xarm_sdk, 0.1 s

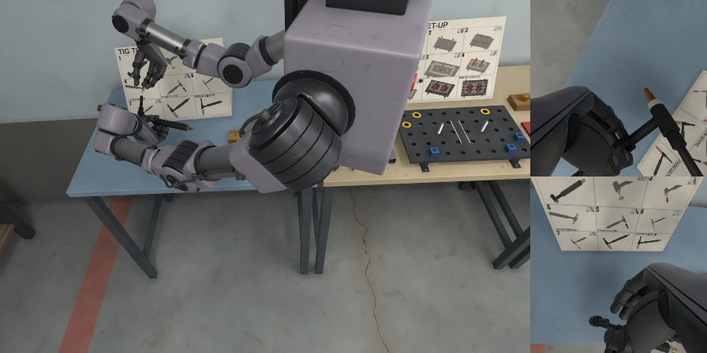R 676 -143 1178, 21 66 -72, -9 -72 -69, 21, tips 15 29 124, 22 65 125, 5 65 125, -11 40 66, -27 38 59. L 629 -93 1065, 5 -95 -29, -4 -29 95, 14, tips 15 -31 124, 22 -60 125, 5 -60 125, -12 -60 122, -30 -55 109. Base. Camera -70 531 1803, 29 -56 -78, -92 -38 -7
right.set_servo_cartesian([676.1, -142.8, 1177.5, -136.3, -5.2, -12.0])
right.set_gripper_position(185)
right.move_thumb(14.8, 29.2, 124.0)
right.move_index(22.1, 65.1, 125.0)
right.move_middle(5.0, 65.0, 124.9)
right.move_ring(-11.3, 40.2, 65.7)
right.move_little(-27.1, 37.7, 59.4)
left.set_servo_cartesian([629.2, -92.9, 1065.5, 107.0, -3.3, 2.2])
left.set_gripper_position(127)
left.move_thumb(15.3, -30.6, 124.1)
left.move_index(21.6, -60.2, 125.3)
left.move_middle(5.0, -59.9, 125.1)
left.move_ring(-11.9, -59.6, 121.7)
left.move_little(-29.8, -55.2, 109.3)
base.move(0.0, 0.0, 0.0)

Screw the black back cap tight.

right.set_servo_cartesian([676.6, -142.8, 1177.2, -136.3, -5.2, -12.0])
right.set_gripper_position(190)
right.move_thumb(14.8, 29.3, 123.8)
right.move_index(21.7, 65.7, 125.0)
right.move_middle(5.0, 64.9, 124.9)
right.move_ring(-11.5, 39.9, 65.5)
right.move_little(-27.1, 37.7, 58.9)
left.set_servo_cartesian([629.4, -93.0, 1066.0, 107.0, -3.3, 2.2])
left.set_gripper_position(0)
left.move_thumb(20.3, -67.8, 106.0)
left.move_index(19.6, -36.5, 114.6)
left.move_middle(5.0, -48.1, 119.3)
left.move_ring(-12.9, -55.8, 120.8)
left.move_little(-30.2, -55.0, 109.3)
base.move(-0.6, 0.6, -0.2)
